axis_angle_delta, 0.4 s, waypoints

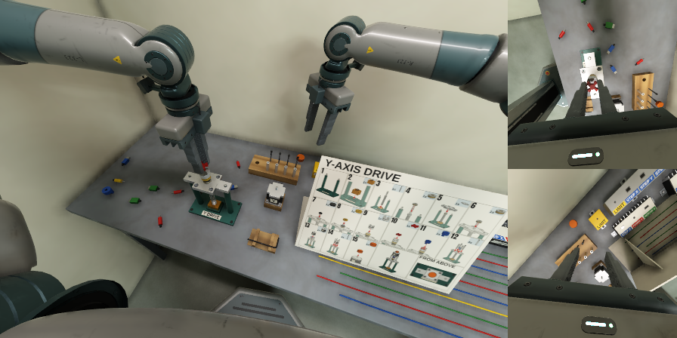R 625 -108 1007, 0 0 -100, -87 -50 0, 61. L 435 198 1022, -1 0 -100, 99 -16 -1, 24. Base. Head 9 50. Camera 132 12 1397, 63 10 -77, 15 -99 0

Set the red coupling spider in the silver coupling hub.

right position: 0.0 0.0 0.0
left position: 0.0 0.0 -1.2; gripper: 0.1
base: 0.0 0.0 0.0
head: 0.0 -0.1
